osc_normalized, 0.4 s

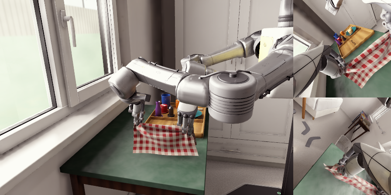R 429 305 872, 11 -11 -99, 3 99 -10, 0, tips 17 39 133, 25 53 135, 5 49 134, -11 47 60. L 632 303 896, 12 -10 -99, 3 100 -9, 0, tips 18 -47 132, 26 -60 136, 7 -55 135, -11 -47 60. Base. Camera 358 1071 1242, 27 -92 -29, -96 -27 -5

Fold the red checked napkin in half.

[-0.002, 0.136, -0.005, 0.010, -0.002, -0.003, 1.00, 0.000, 0.000, 0.000, 0.000, 0.000, 0.000, 0.000, 0.000, 0.000, 0.000, 0.000, 0.000, -0.001, 0.134, -0.004, 0.003, -0.002, -0.006, 1.00, 0.000, 0.000, 0.000, 0.000, 0.000, 0.000, 0.000, 0.000, 0.000, 0.000, 0.000, 0.000, 0.000, 0.000, 0.000]
